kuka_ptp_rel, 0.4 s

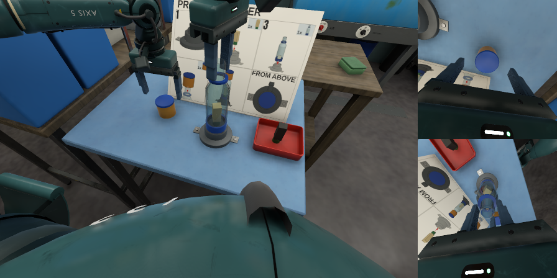R joints 138 -11 -129 70 -26 76 166, 441 81 977, 0 0 -100, -93 37 0, 39. L joints 110 47 -113 93 -77 82 -138, 498 261 845, 0 1 -100, 0 100 1, 98. Torso joints 249. Base. Head 14 51. Camera 103 18 1171, 61 15 -78, 24 -97 0

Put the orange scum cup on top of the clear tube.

R: PTP_REL {A1 -2.19, A2 1.32, A3 3.04, A4 -0.10, A5 -3.75, A6 1.42, A7 -13.33}
R: GRIP(40.0)
